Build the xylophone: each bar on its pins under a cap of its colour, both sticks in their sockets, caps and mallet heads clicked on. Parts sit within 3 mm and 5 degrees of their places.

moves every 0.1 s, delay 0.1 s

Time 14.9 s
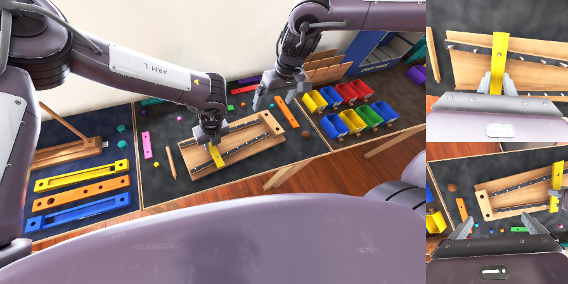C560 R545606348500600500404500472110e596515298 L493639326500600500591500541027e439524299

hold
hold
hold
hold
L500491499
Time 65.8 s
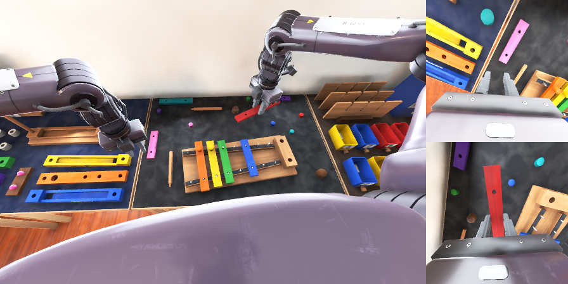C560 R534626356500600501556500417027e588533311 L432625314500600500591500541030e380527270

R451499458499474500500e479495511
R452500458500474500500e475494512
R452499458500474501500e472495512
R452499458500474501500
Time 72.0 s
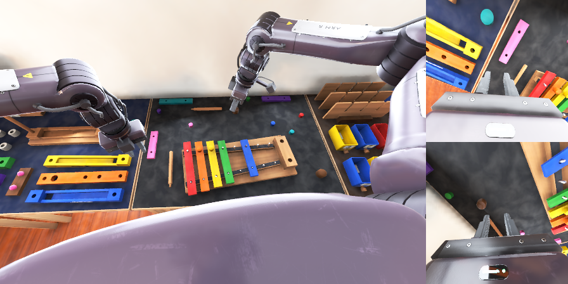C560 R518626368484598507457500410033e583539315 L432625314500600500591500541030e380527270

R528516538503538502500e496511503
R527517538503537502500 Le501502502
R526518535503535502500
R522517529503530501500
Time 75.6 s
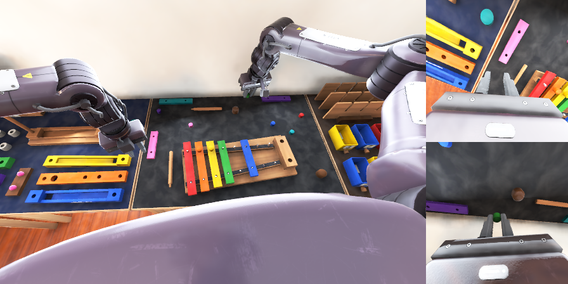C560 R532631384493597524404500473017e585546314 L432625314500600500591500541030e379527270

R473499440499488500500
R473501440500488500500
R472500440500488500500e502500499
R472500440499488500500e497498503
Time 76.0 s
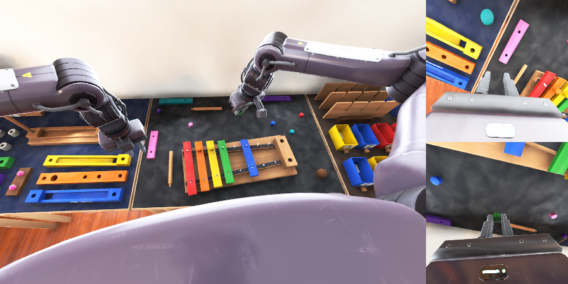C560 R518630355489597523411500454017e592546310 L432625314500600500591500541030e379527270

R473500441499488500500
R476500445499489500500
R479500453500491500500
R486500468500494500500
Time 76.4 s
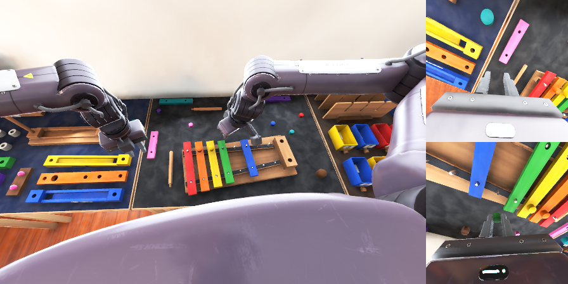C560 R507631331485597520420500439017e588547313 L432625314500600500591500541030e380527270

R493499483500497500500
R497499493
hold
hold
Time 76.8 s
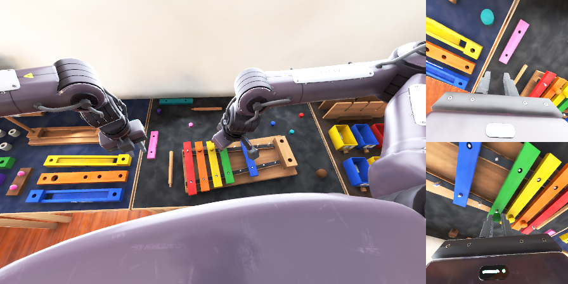C560 R504631324484597519423500436017e586548314 L432625314500600500591500541030e380527270

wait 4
R501500500
hold
hold
hold
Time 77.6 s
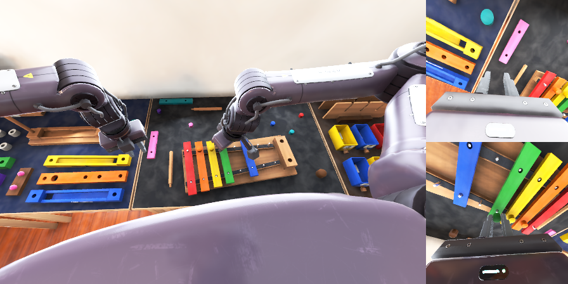C560 R504631324484597519423500436017e586548313 L432625314500600500591500541030e380527270

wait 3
R500502499
R500505499
R500508499
R501508499
R501505498
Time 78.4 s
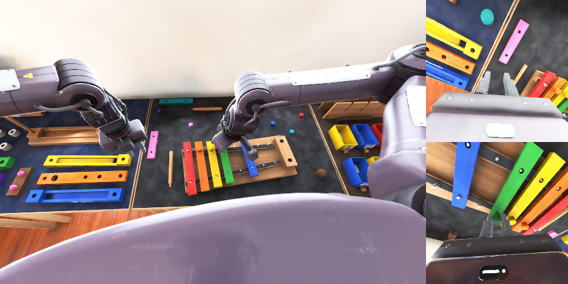C560 R504633324484597519423500436017e586549314 L432625314500600500591500541030e380527270

hold
hold
hold
R500504499
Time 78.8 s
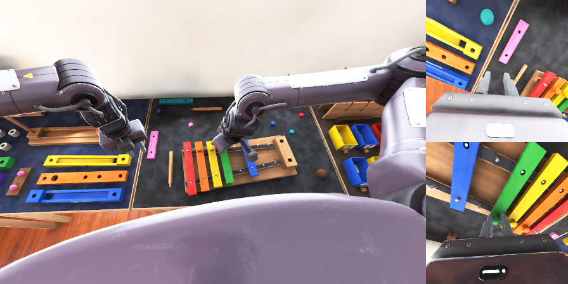C560 R504635324484597519423500436017e586550313 L432625314500600500591500541030e380527270

R500508500
R500507499e497501501
R500507500500500500513
R500505499
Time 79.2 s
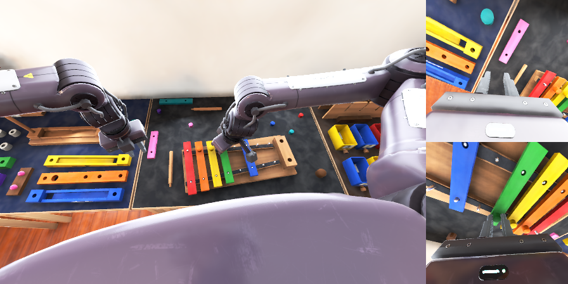C560 R504635325484597520423501436017e586550314 L432625314500600500591500541030e379527271

R501502499
R500500500
hold
R500499498500500500500
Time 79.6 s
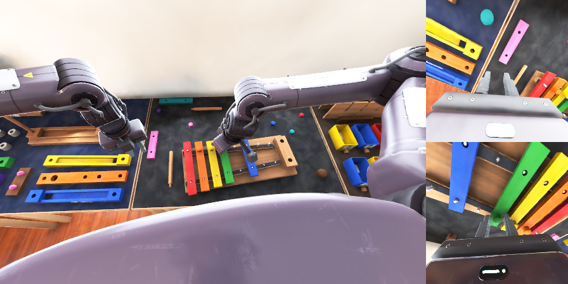C560 R504636324484597520423500436030e586550313 L432625314500600500591500541030e380527270

hold
hold
hold
R501491499
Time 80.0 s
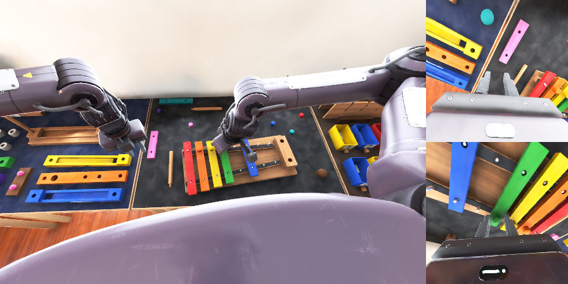C560 R504636324484597519423500436030e586550314 L432625314500600500591500541030e379527270

R501483500500500500503
R503479501500499500500
R509480504499499499500
R521488512498497498500
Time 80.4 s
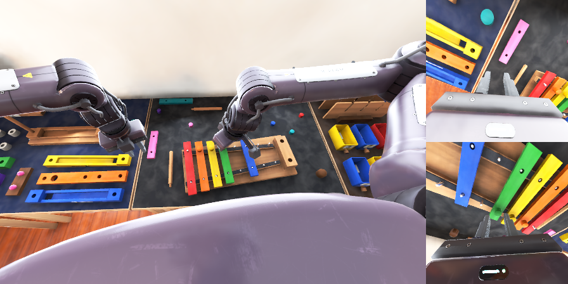C560 R506628325485597519424500436030e588546312 L432625314500600500591500541030e380527270

R534496521497495497500
R545500527496493496500e526496481
R551502530495492496500e522495481
R552506531495492495500e518496485
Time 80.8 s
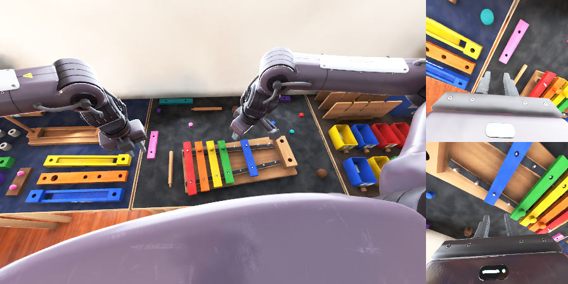C560 R524627336488599511430500428033e599544304 L432625314500600500591500541030e379527270

R552510532496492495500
R552514532496493495500
R551517531496493494500
R547517528497493494500
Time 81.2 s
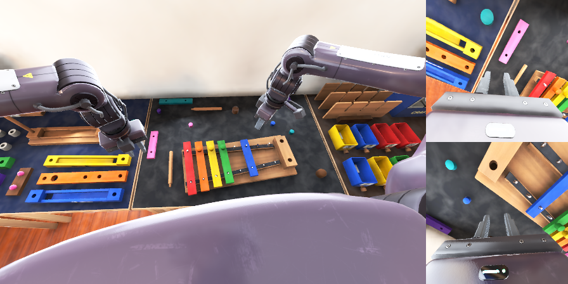C560 R547634351495600503439499421033e603545301 L431625314500600500591500541030e379527270

R540516523498493495500
R526512515499496497500
R513506507499498498500e494499507
R504501502500499499500
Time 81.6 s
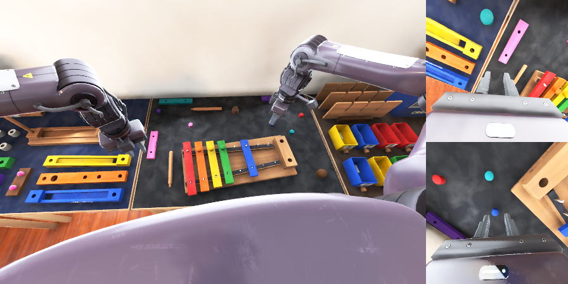C560 R560639358500600499445499417033e601546302 L431625314500600500591500541030e379527270

R500499500
hold
hold
hold
hold
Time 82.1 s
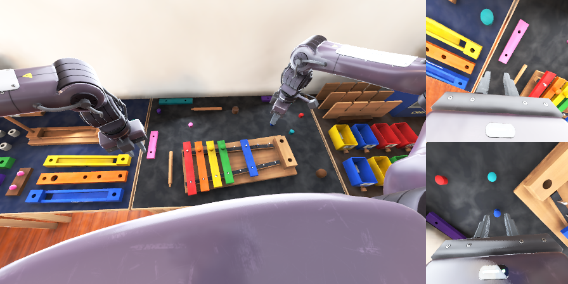C560 R560639358500600500445500417033e601545302 L431625314500600500591500541030e379527270

hold
R499499499
hold
R499499499
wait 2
R500503498
R501508497
R501512498
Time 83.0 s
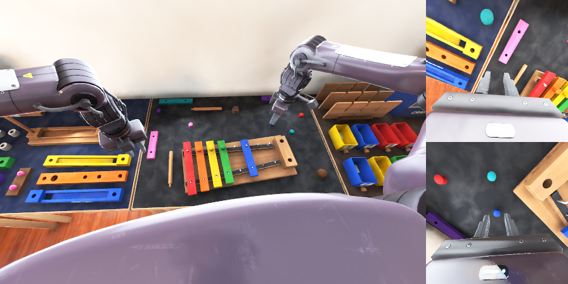C560 R560640358500600500445500417033e601546302 L432625314500600500591500541030e379527270

R500514499500500500467
R500512499
R500507499
hold
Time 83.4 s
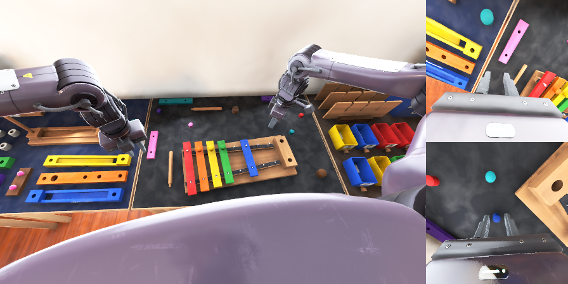C560 R560646358500600500445500417033e600548303 L432625314500600500591500541030e379527270

hold
hold
R500500499
hold
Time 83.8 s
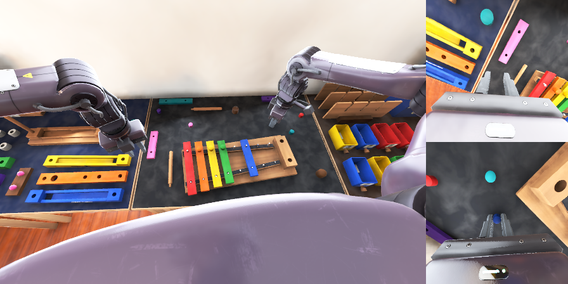C560 R560647358500600500445500417017e600548303 L432625314500600500591500541030e379527270

hold
R499491498
R497482496
R490469490500498500500e503486498
R481461481500496500500e501477498
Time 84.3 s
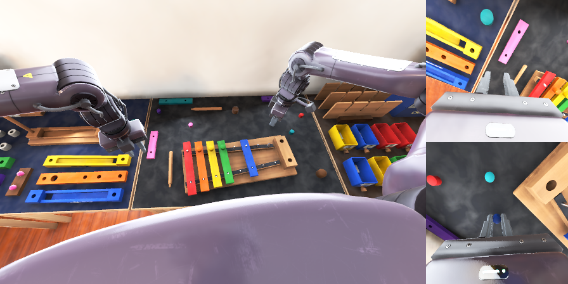C560 R558639356499600500446500416017e602545301 L431625314500600500591500541030e379527270

R470470470500494499500e498478501
R460485461500492500500e493487505
R456494456500491500500e490493508
R456498456500492500500e486492512
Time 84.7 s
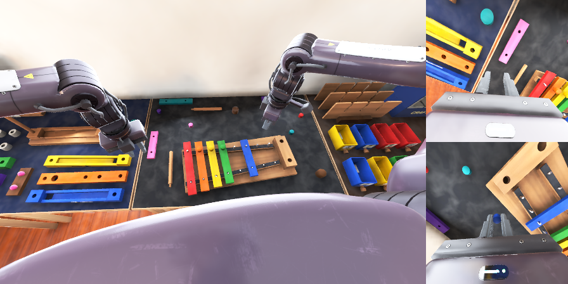C560 R545631343500600501454501411017e602539302 L432625314500600500591500541030e379527270

R460500460499492500500e482491515
R465499465499493501500e480495515
R477500476499495501500
R488500487
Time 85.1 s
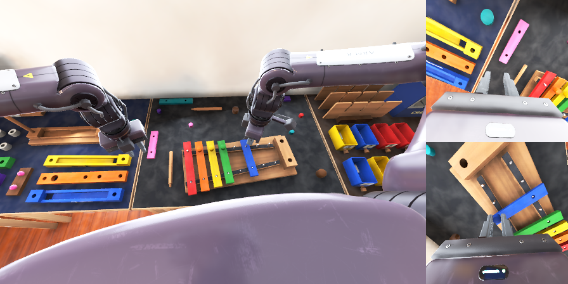C560 R528631327500600500464500407017e595536307 L432625314500600500591500541030e380527270

R496500495500499500500
hold
R500499500
hold
hold
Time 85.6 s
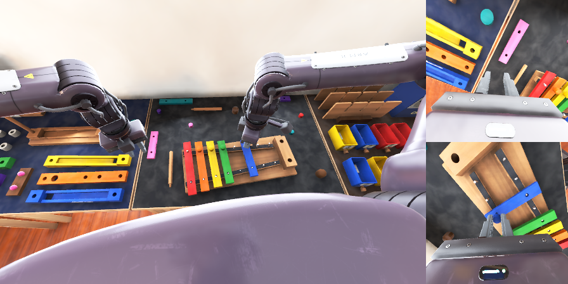C560 R526631325500600500466500406017e593536309 L432625314500600500591500541030e379527270

hold
hold
R501500499
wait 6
R500502500
R500505500
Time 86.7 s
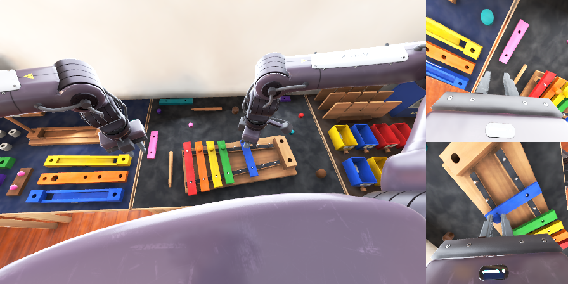C560 R527632326500600500465500406017e593536309 L432625314500600500591500541030e379527270

R500507499
R500508499
R500505499
hold
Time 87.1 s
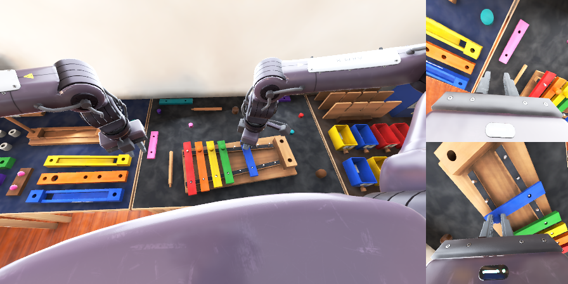C560 R526635326500600500465500406017e592538309 L432625314500600500591500541030e379527270

hold
R500504499
R500508499
R500507499
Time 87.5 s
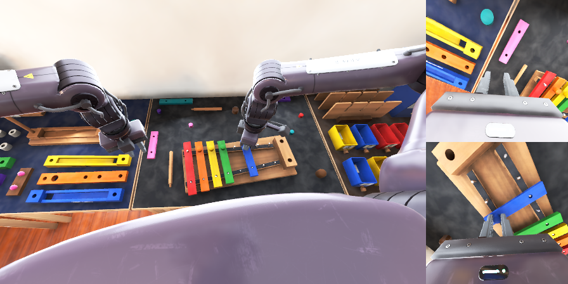C560 R526636326500600500466500406017e592538310 L432625314500600500591500541030e379527271

R500507500500500500513
R501505499
R501501499
hold
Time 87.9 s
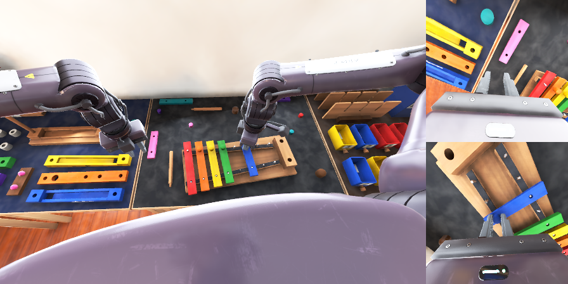C560 R527636326500600500466500406028e592539310 L432626314500600500591500541030e380527271

R500499499
hold
hold
hold
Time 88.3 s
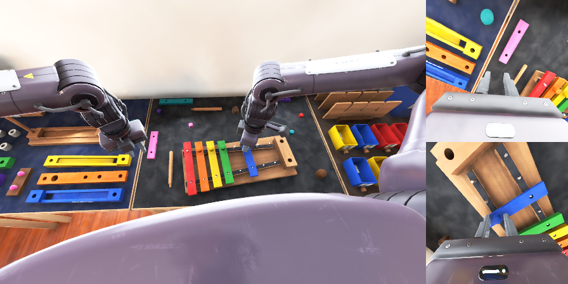C560 R526636326500600500466500406030e592539310 L432625314500600500591500541030e379527270

hold
R501491500500500500540
R502482502500500500540
R508479510500498500540
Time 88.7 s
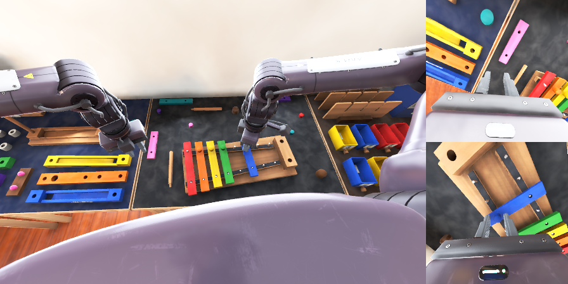C560 R527634326500600500466500406030e593538309 L432625314500600500591500541030e379527270

R516481521500496500540
R525489535500494500540e507493493
R533497545500492500540e505496495
R536499550500491500528e502498498
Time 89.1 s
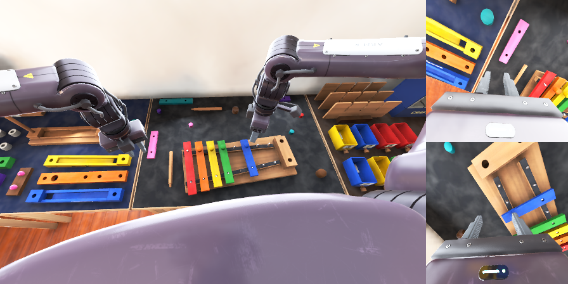C560 R537627341500600500474500403081e597534305 L432625314500600500591500541030e379527270

R536501551501492500500e497498502
R536505551501491500500
R537510551501491500500
R537516550501491499500
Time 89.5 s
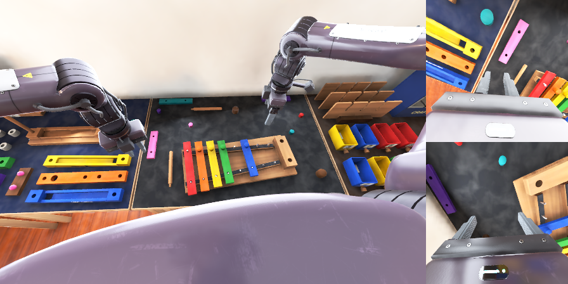C560 R552629361499600500486499401095e596534306 L432625314500600500591500541030e379527270

R536518550500491499500
R532519546500492500500
R528518540501493500500
R518513527502495499500
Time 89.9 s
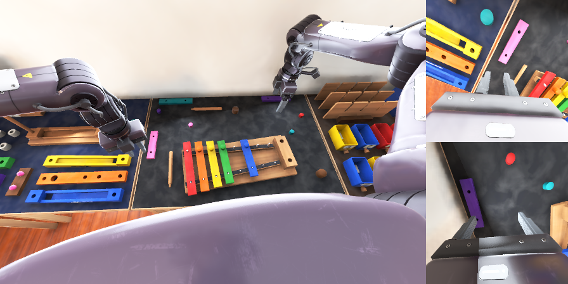C560 R569638384499600499499499400095e581541315 L432625314500600500591500541030e379527270

R508507513501497499500
R502503503
hold
hold
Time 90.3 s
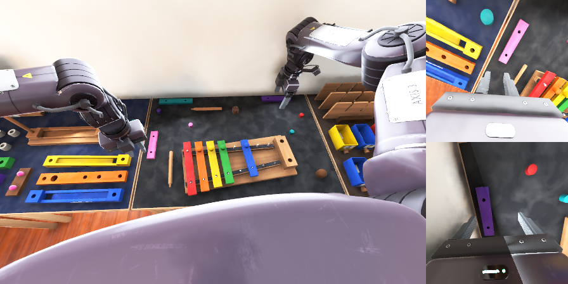C560 R571640388500600499502499400095e577543318 L432625314500600500591500541030e379527270

R500499498
hold
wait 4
R499499497
hold
